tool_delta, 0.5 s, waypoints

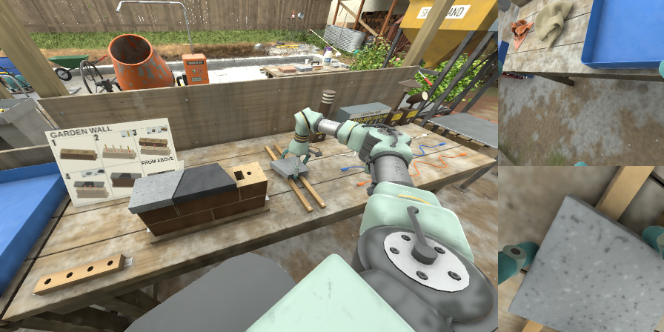R 222 532 604, 0 100 0, -95 0 -32, 109, tips 0 -49 147, 62 31 147, -63 32 148. L -668 206 -102, -76 57 31, 54 29 79, 142, tips 0 82 146, 71 -41 147, -71 -41 147. Base. Head -33 41. Camera 1372, 0 66 75, 100 0 0

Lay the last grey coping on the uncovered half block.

R501498493500499501485t500521495i453477495m547479497 L500500499499499500500t500501500i499501500m500500500 B500500500 E500500
